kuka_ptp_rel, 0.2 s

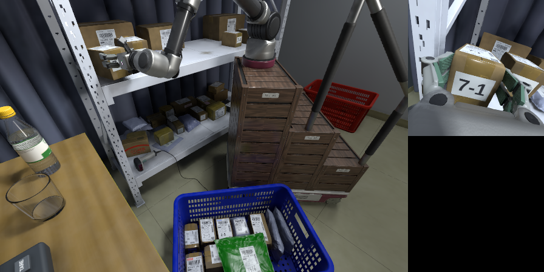R joints -44 54 97 -98 82 -29, 916 240 976, 82 -56 -6, -57 -82 1, 93. Camera 491 1023 1179, 6 -79 -61, -100 -7 -1

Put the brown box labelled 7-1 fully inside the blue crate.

PTP_REL {A1 0.05, A2 0.10, A3 -0.03, A4 -0.17, A5 0.23, A6 0.17}
GRIP(83.9)
